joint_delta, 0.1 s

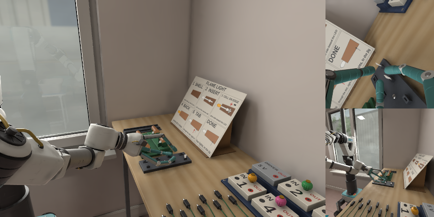R joints 45 58 -91 109 -28 -54 -73, 645 -238 53, 91 1 -42, -42 0 -91, 20, tips 0 -17 200, 15 8 199, -14 9 200. Torso joints 363. Base. Camera 347 -911 492, 34 88 -33, 94 -35 0

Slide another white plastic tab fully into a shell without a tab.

R496496500491494503505500i500500500m500500500 B500500500
